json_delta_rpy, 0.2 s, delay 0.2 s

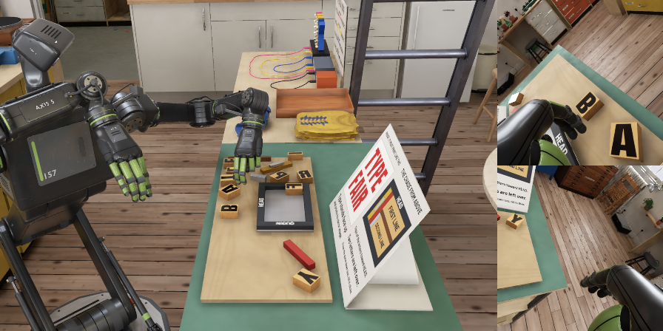R 424 29 264, 0 0 -100, 100 0 0, 96, tips 15 -12 123, 21 106 124, 4 106 125, -13 107 122, -28 104 102. L 319 437 86, 1 0 -100, -58 81 -1, 57, tips 15 -11 124, 24 -83 126, 7 -83 125, -10 -40 66, -21 -39 59. Base. Camera 1351 -407 828, -68 56 -47, 65 76 -3

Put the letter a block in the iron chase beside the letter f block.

{"left": {"position": {"x": -11.9, "y": -12.1, "z": -3.7}, "rotation": {"roll": -0.3, "pitch": 0.0, "yaw": -11.9}}}
